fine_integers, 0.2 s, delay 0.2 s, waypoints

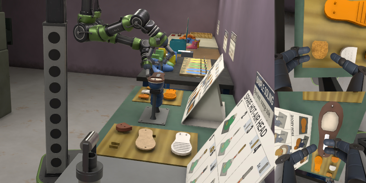R 400 -453 1014, 17 -12 -98, -97 13 -19, 16, tips 0 -17 129, 12 16 131, -12 16 131. L 455 -1 812, 25 -17 -95, -35 -93 7, 49, tips 0 33 130, 12 -32 131, -12 -32 131. Base. Camera 33 -1941 1305, 16 95 -27, 99 -16 5
39972,-45333,101399,-20156,23244,-3192,1580,0,-1679,12933,1152,1602,13072,-1151,1622,13061,45486,-57,81238,29408,-5242,4155,4867,0,3338,13034,1151,-3239,13149,-1152,-3239,13149,0,0,0

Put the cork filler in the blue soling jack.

41620,-47273,103068,-22317,20254,-7195,1538,0,-1644,12964,1151,1601,13155,-1152,1633,13054,45983,-311,79672,30703,-5414,156,4831,0,3277,13008,1151,-3173,13179,-1152,-3173,13179,-18,-52,-1
